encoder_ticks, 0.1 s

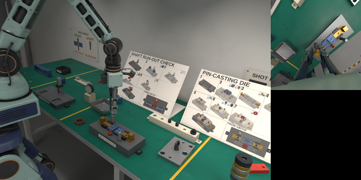R joints 11 27 -29 118 20 40 -30, 373 -239 124, 0 0 -100, -39 -92 0, 23. Torso joints 370. Base. Camera -123 -914 601, 62 66 -42, 75 -67 5
2169,2351,1721,3395,2277,2497,1711,23,370,0,0,2048

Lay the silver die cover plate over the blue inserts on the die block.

2167,2350,1719,3393,2274,2503,1714,23,370,0,0,2048
